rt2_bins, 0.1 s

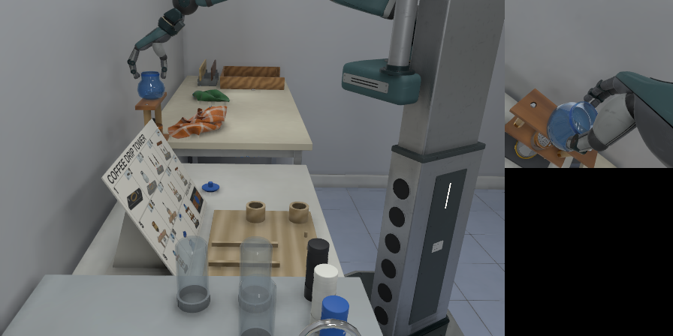R 419 694 365, 0 0 -100, 48 88 0, 64, tips 16 7 125, 24 86 126, 6 86 125. Base. Camera -892 1080 600, 81 -46 -37, -49 -87 2

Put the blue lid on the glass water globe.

0 128 128 129 128 128 128 87 128 128 128 128 128 128 128 128 128 128 128 128
